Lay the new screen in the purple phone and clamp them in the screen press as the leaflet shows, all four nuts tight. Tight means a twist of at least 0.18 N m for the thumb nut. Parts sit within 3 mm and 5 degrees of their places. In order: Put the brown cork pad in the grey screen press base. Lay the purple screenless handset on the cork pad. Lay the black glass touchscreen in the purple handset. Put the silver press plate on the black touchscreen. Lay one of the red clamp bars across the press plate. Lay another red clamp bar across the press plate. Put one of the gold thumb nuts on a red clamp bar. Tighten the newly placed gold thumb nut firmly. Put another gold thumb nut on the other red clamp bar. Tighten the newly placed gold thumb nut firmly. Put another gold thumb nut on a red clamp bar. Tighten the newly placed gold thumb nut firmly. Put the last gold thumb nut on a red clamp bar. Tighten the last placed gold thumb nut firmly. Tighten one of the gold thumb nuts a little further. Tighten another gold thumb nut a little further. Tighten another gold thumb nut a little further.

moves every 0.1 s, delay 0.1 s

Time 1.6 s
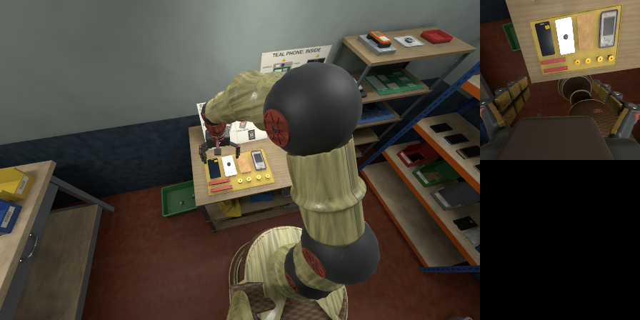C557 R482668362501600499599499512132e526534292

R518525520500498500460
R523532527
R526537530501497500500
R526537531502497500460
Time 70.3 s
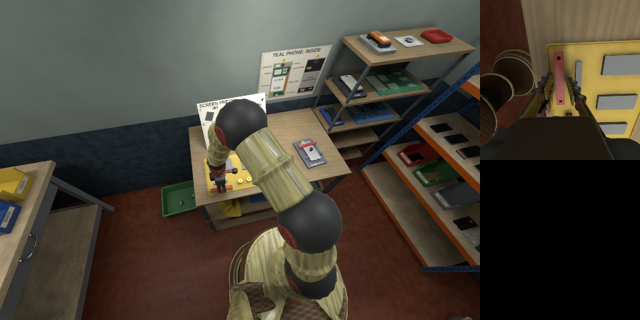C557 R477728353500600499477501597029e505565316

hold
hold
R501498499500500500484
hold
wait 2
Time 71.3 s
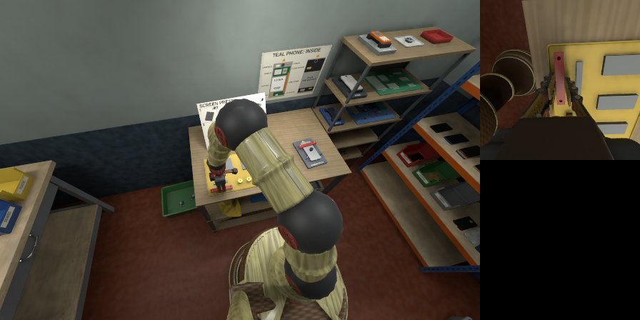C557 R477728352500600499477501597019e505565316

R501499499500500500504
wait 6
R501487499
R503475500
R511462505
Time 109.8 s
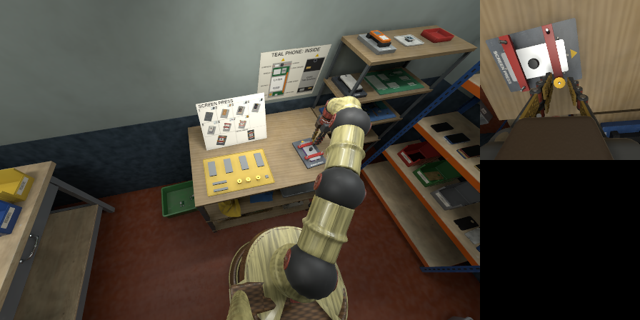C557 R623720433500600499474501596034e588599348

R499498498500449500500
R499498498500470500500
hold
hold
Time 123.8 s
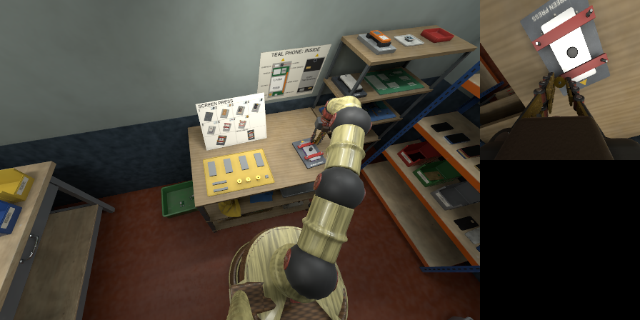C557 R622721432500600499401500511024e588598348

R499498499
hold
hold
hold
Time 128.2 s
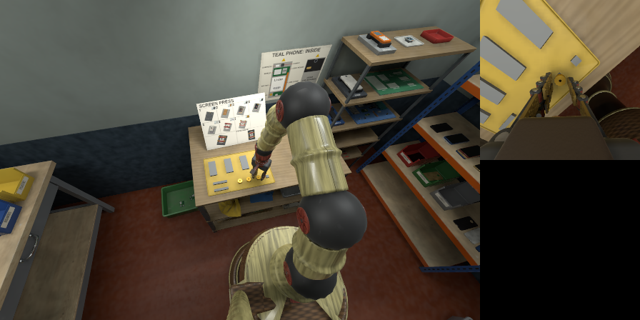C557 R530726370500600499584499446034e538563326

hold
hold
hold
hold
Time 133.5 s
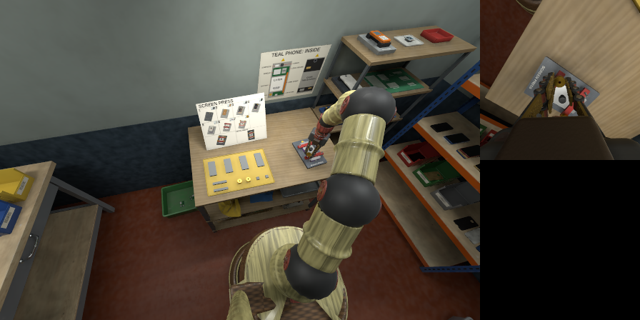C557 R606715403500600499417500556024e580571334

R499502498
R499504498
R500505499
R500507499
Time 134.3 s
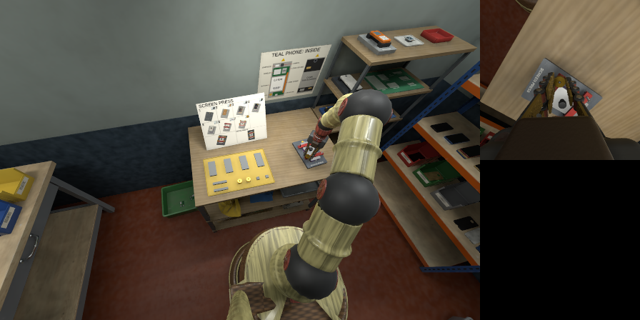C557 R606720403500600499417500556024e581574336

R500500499500523500500
R500500500500546500500
R501500500500559500500
R501500500500559500500
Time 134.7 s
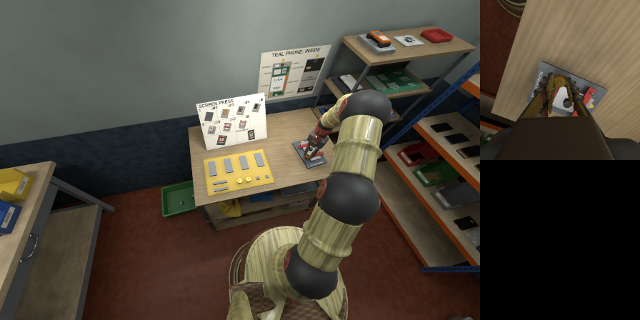C557 R606720403500600499436500577024e581575336

R501500499500560500500
R501500499500560499500
R501500499500561499500
R501500499500560500500
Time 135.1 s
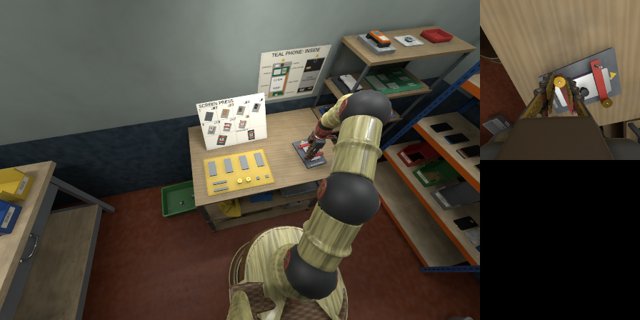C557 R606720404500600499513501599024e581575337

R501500499500560500500
R501500499500560500500
R501500499500561500500
R500500499500561500500
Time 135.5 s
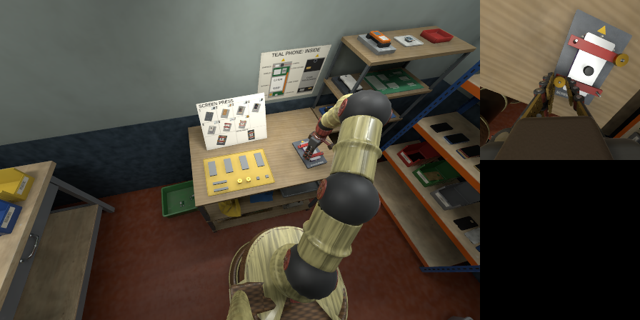C557 R606720404500600499581501558024e582575336

R500500499500560500500
R500500499500560500500
R500500499500560500500
R500500499500560500500
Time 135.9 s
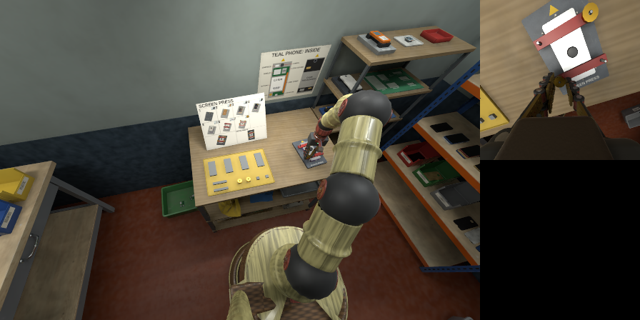C557 R606720403500600499598500480024e581575336

R500500499500560500500
R500500499500561500500
R500500499500561500500
R500500499500560500500
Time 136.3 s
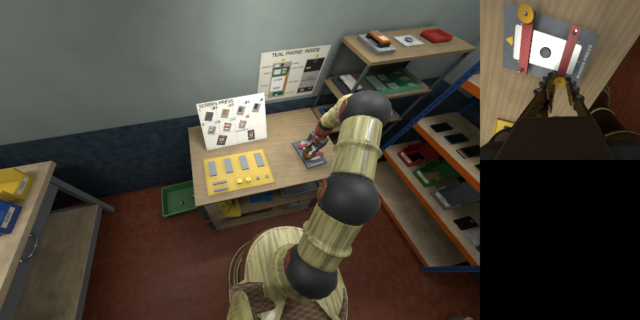C557 R606720403500600499552499415024e581575336

R500500499500560499500
R500500499500560499500
R500500499500561500500
R500500499500561500500
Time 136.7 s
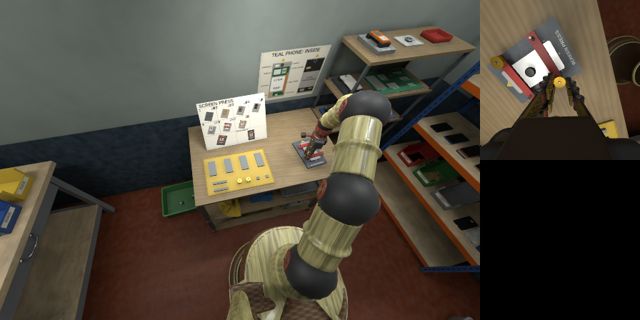C557 R606720403500600499473499404024e581575336

R500500500500560500500
R500500500500560500500
R500500500500560500500
R500500500500557500500
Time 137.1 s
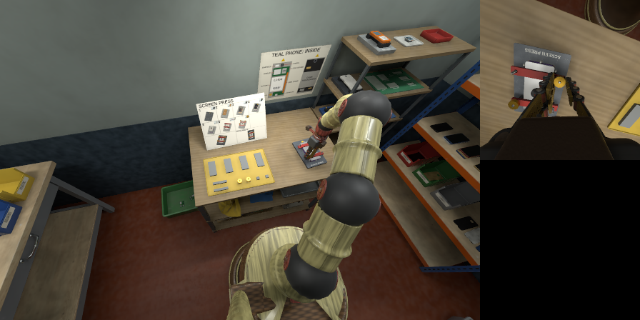C557 R606720403499600499411499455024e581575336

R500500499500538500500
hold
hold
hold
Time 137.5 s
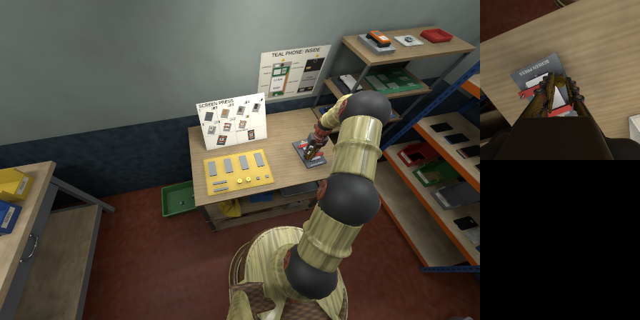C557 R606720403500600499400500507024e581575336

R500500499500500500510
hold
hold
hold
R500498499
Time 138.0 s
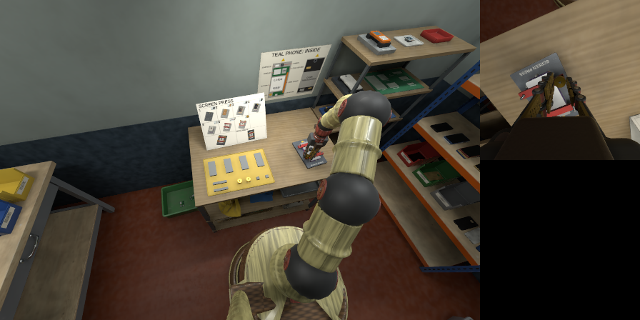C557 R606721403499600499400500507032e581575336

hold
R499497498500488499500
R499498498500466500500
R499498499500448500500
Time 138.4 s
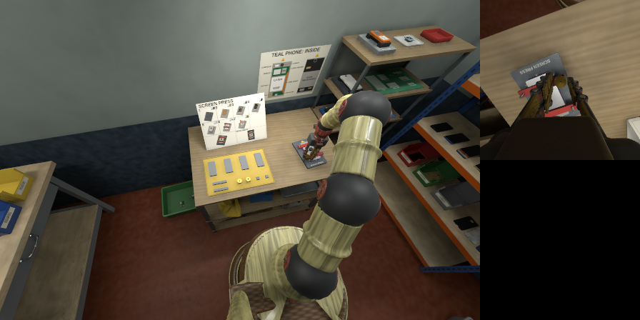C557 R606720403500600499400500496034e581575336

R499498499500442500500
R499498499500441500500
R499498498500441500500
R500498498500440500500
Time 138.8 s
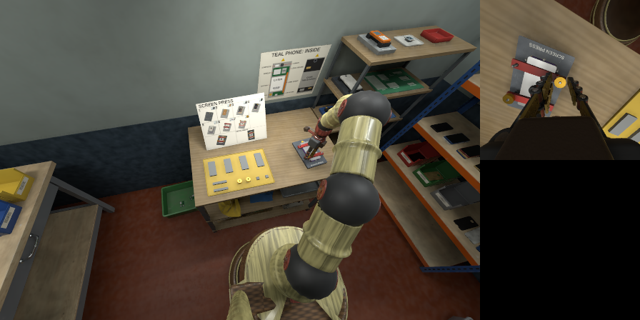C557 R606720403500600499433499426034e581575336

R500498498500440500500
R500498499500440500500
R500498500500441500500
R500498499500441500500
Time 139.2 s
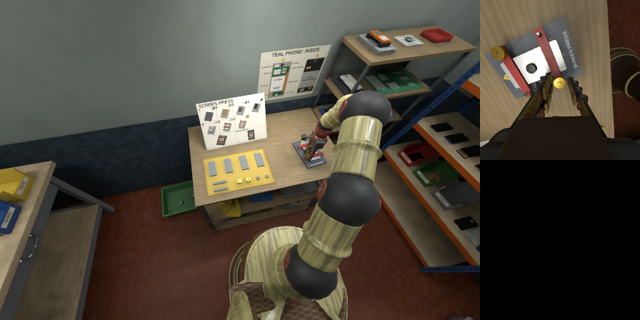C557 R606720403500600499509499400034e581575336

R500498499500441500500
R499498499500440500500
R499498499500440500500
R499498499500440500500
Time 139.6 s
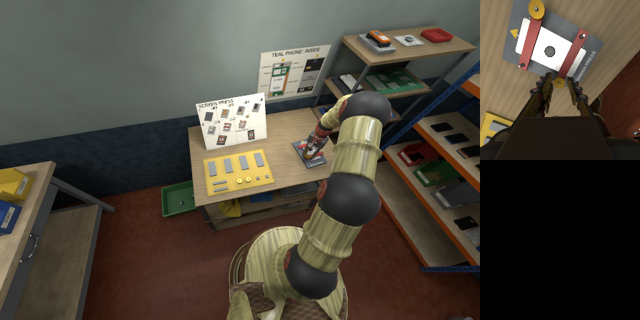C557 R606720403500600499579499439034e581575336

R500498499500441500500
R500498500500441500500
R499498500500441500500
R499498500500440500500
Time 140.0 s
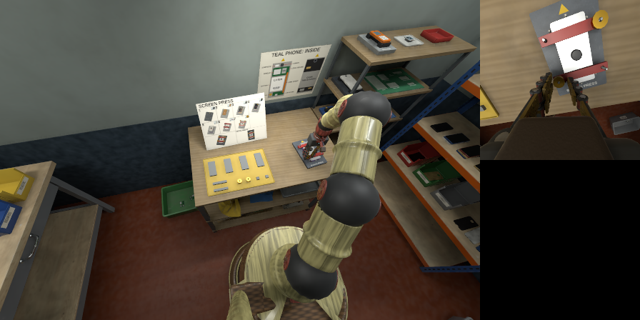C557 R606720403500600499599500516034e581575336

R499498499500440500500
R499498499500441500500
R499498499500441500500
R498498499500441500500
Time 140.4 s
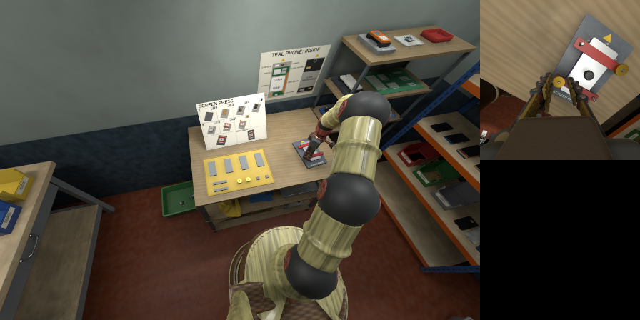C557 R606720403500600499555501583034e581575336

R498499499500440500500
R499499499500440500500
R499498499501440500500
R499498498501441500500
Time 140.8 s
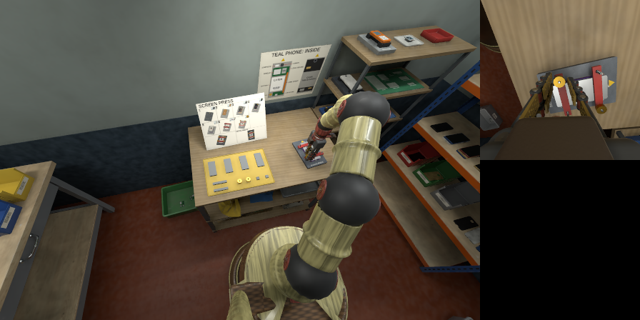C557 R606721403500600499476501597034e581576336

R499498498500441500500
R499498499500453500500
R499498500500475500500
R499498499500492500500
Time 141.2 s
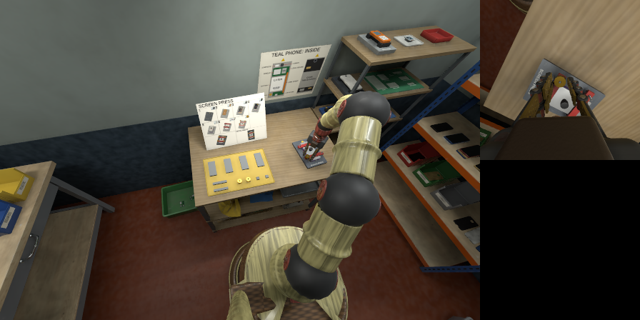C557 R606721403500600499418500558034e581575336

hold
hold
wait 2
R498498499
R497497498
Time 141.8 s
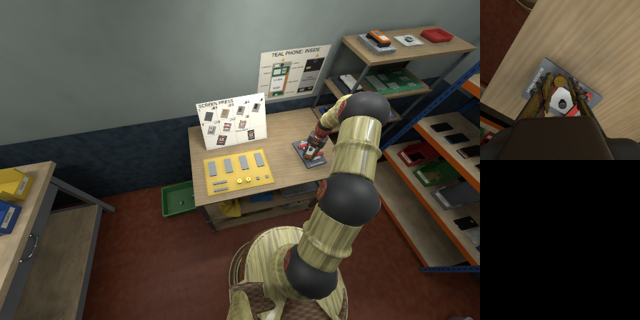C557 R606721403500600499417501556034e581575336

hold
Re503500508
hold
hold
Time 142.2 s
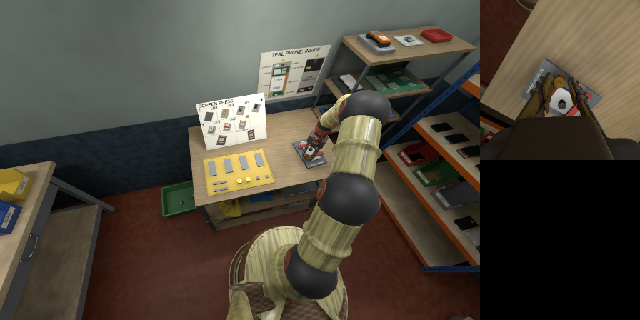C557 R606720403500600499417501556034e581575336

R499499499500500500483
hold
hold
hold
hold
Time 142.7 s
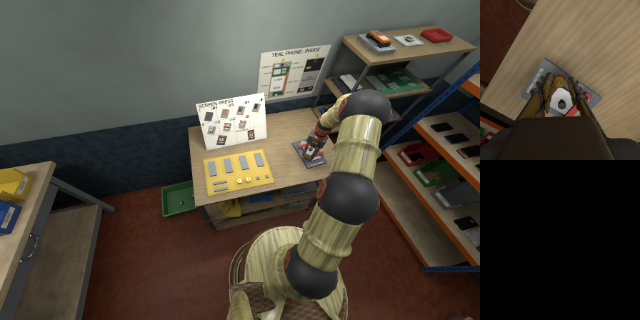C557 R605720403500600499417501556031e581574336

hold
hold
R499498500500500500492
R499498500500504500500
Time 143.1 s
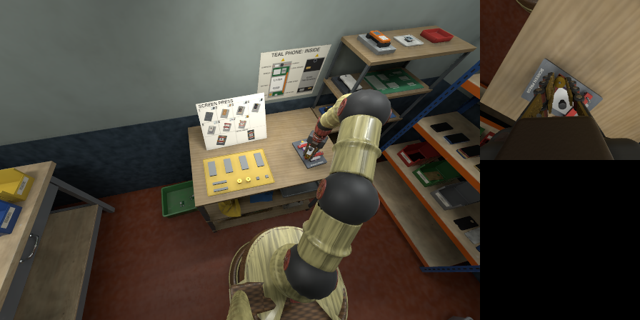C557 R605720403500600499417501556024e580575336

R499498500501523500500
R499498500501544500500
R499498500500557500500
R499498500500560500500
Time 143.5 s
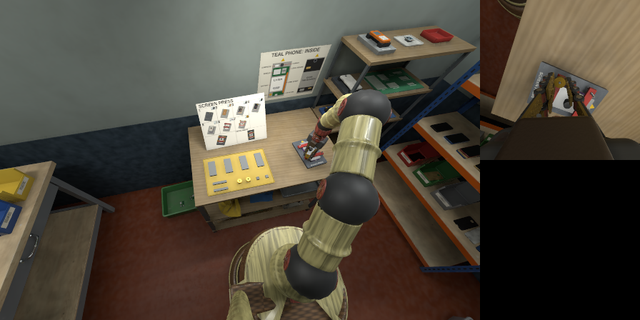C557 R606720403500600499436501577024e581575336

R499498500500560500500
R500498500500560500500
R500498499500560500500
R500498499500560500500
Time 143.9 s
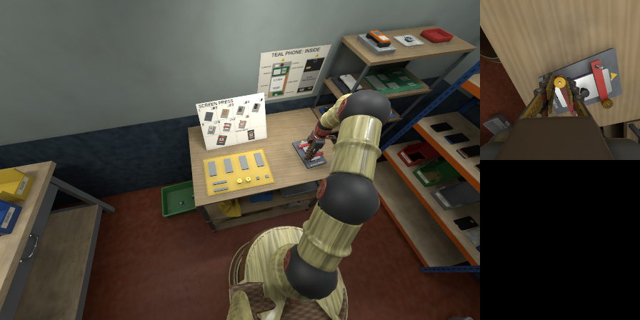C557 R606720403500600499513501599024e581575336

R500498499500560500500
R500498499500560500500
R499498499500560500500
R499498498500560500500
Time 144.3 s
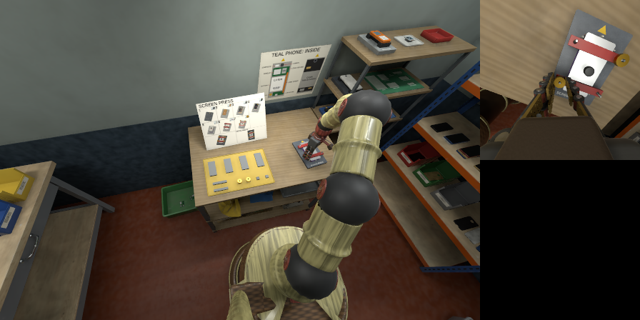C557 R606720403500600499582501558024e581575336

R499498498500560500500
R499498498500559500500
R499498498500559500500
R499498498500559500500
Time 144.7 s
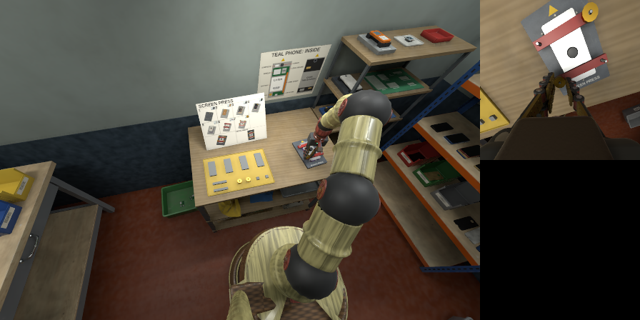C557 R606720403500600499598500479024e581575336

R499498498500560500500
R498498498500560500500
R498498498500560500500
R498498498500560500500
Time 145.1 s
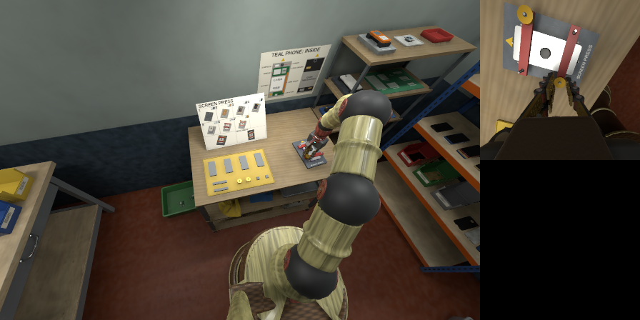C557 R606720403500600499551500414024e581575336

R498498499500559500500
R498498499500559500500
R498498499500559500500
R498498499500560500500
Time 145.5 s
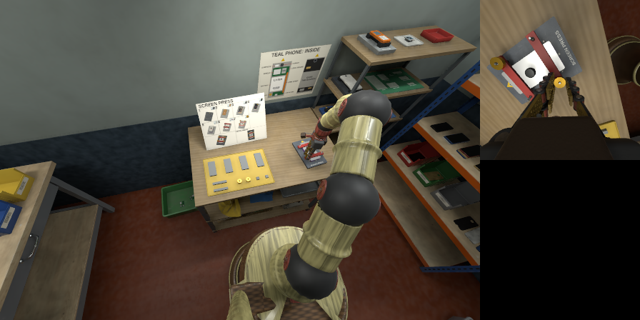C557 R606721403500600499472499404024e581575336

R498498499500560500500
R498498500500560500500
R498498500500559500500
R498498500500556500500
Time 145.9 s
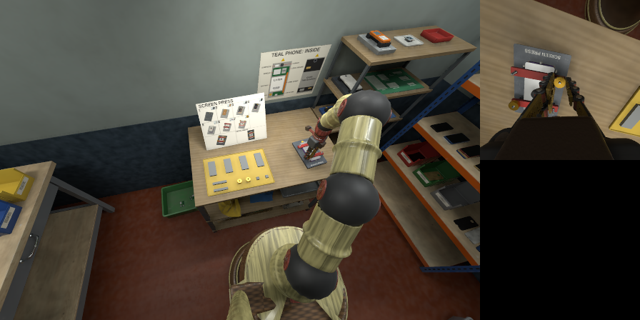C557 R606721403500600499411500455024e580575336

R498498500500537500500
hold
hold
R498498500500500500500
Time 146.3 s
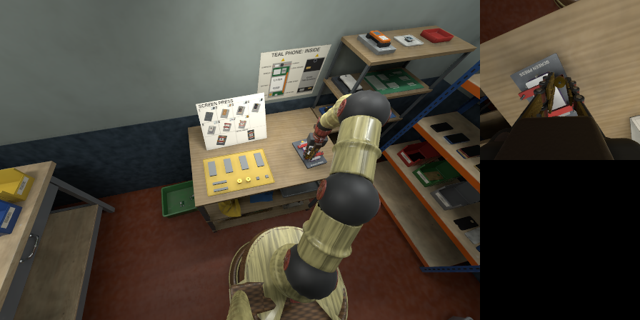C557 R605721403500600499400500507024e580575336

hold
Re503500506
hold
hold
hold
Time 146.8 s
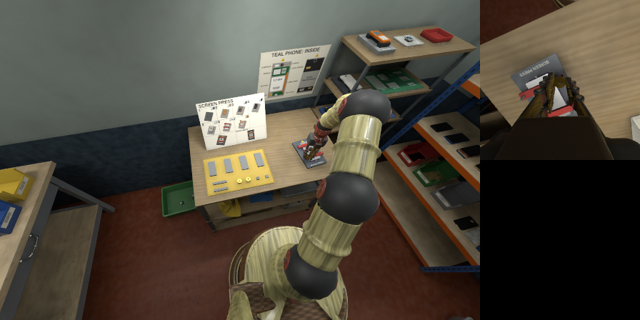C557 R605721403500600499400500507024e580574337

R498498500500499500510
hold
hold
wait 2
R500498499
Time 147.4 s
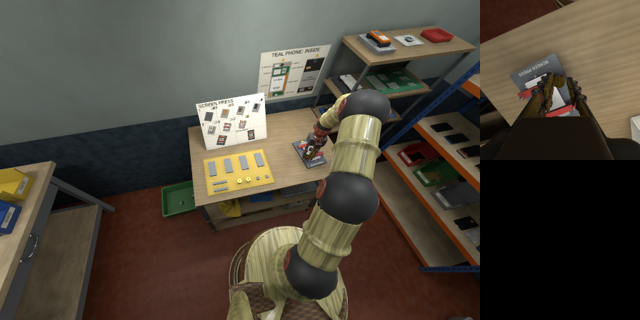C557 R605721403500600499400500507034e581575337

R500498498501488500500
R500498498501466500500
R499498499500448500500
R499498499500441500500
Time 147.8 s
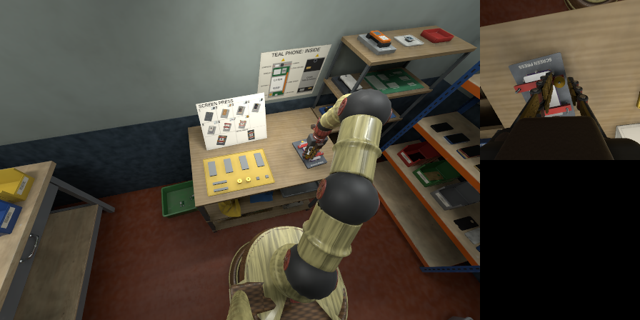C557 R605721403500600499402500478034e581574336

R499498499500440500500
R500498498500441500500
R500498498500441500500
R500498498500441500500
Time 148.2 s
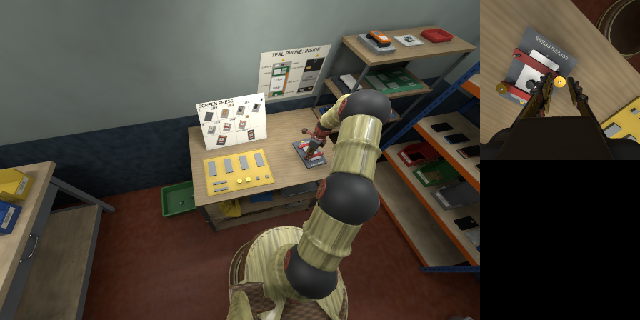C557 R606721403500600499450499414034e581574336

R500498499500440500500
R500499499500440500500
R500499499500440500500
R500498499500441500500
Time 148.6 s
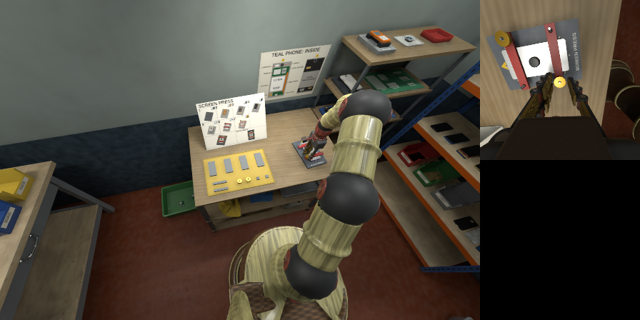C557 R606721403500600499529499404034e581574336

R499498499500441500500
R499498499500441500500
R499498499500440500500
R500498500500440500500
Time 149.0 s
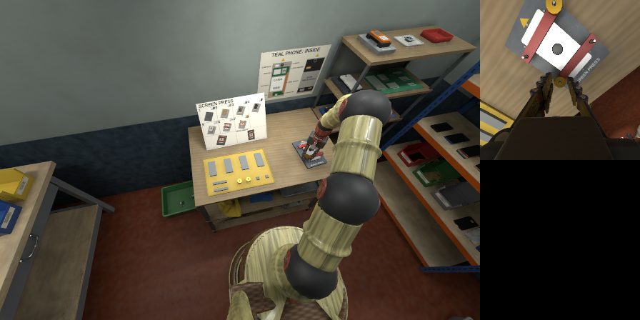C557 R606721403500600499590500456034e581575336

R500498499500440500500
R499498499500441500500
R499498499501441500500
R499498499501441500500
